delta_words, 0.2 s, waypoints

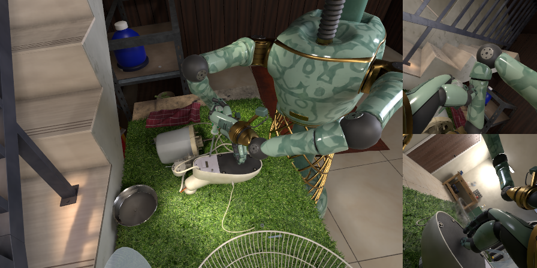R 65 639 507, 6 86 -50, 41 -48 -77, 7, tips 12 30 104, 18 50 105, 4 50 105. L 11 450 579, 3 5 100, 99 11 -4, 0, tips 30 -57 88, 15 -31 53, 4 -31 51. Camera 740, -7 71 71, 100 10 0

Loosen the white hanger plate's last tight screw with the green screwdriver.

R left 2 down 6 tipaway 0 open 24t500476502i500499500m500500500 L right 16 down 5 near 3 tipnear 3 cw 16 tipright 1t498496497i501497496m500497496
